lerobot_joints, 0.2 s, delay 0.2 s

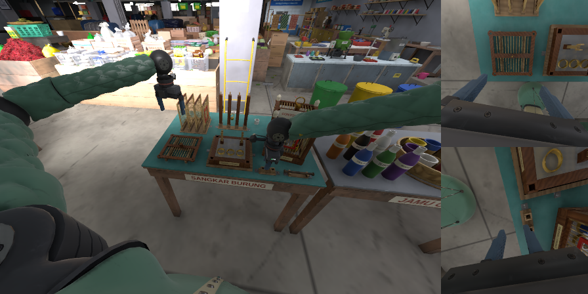R joints 109 26 -121 119 -93 60 -12, 642 -3 870, 11 3 -99, 97 22 12, 37. L joints 90 75 -81 111 93 -98 37, 675 491 1031, 0 0 -100, 0 -100 0, 110. Torso joints 618. Base. Head 21 42. Camera 140 34 1384, 69 26 -67, 35 -93 0
{"right_j1.pos": 108.8, "right_j2.pos": 26.5, "right_j3.pos": -121.2, "right_j4.pos": 119.1, "right_j5.pos": -93.3, "right_j6.pos": 60.4, "right_j7.pos": -12.2, "right_grip.pos": 34, "left_j1.pos": 89.8, "left_j2.pos": 74.7, "left_j3.pos": -80.9, "left_j4.pos": 111.4, "left_j5.pos": 92.9, "left_j6.pos": -98.1, "left_j7.pos": 36.9, "left_grip.pos": 100, "t1.pos": 617.9, "forward.pos": 0.0, "left.pos": 0.0, "turn_left.pos": 0.0, "pan.pos": 20.8, "tilt.pos": 41.6}

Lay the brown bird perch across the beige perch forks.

{"right_j1.pos": 108.4, "right_j2.pos": 36.0, "right_j3.pos": -126.1, "right_j4.pos": 119.5, "right_j5.pos": -99.1, "right_j6.pos": 57.6, "right_j7.pos": -19.2, "right_grip.pos": 34, "left_j1.pos": 89.7, "left_j2.pos": 74.7, "left_j3.pos": -81.0, "left_j4.pos": 111.3, "left_j5.pos": 92.9, "left_j6.pos": -97.9, "left_j7.pos": 36.8, "left_grip.pos": 100, "t1.pos": 619.0, "forward.pos": 0.0, "left.pos": 0.0, "turn_left.pos": 0.0, "pan.pos": 20.8, "tilt.pos": 41.6}
